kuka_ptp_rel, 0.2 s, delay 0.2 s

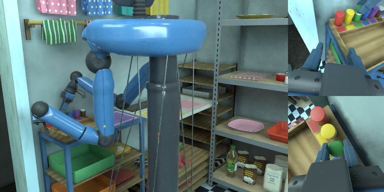R joints -31 32 90 16 -101 -31, 558 139 837, 17 42 -89, 93 -38 0, 36. L joints 53 -8 134 60 -104 -56, 404 332 856, 73 -43 -53, -51 -86 0, 60. Torso joints 518. Base. Camera -889 970 1323, 66 -71 -24, -74 -68 -1

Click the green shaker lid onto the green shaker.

R: PTP_REL {A1 0.10, A2 -0.04, A3 -0.51, A4 0.01, A5 0.51, A6 -0.23}
R: GRIP(26.3)
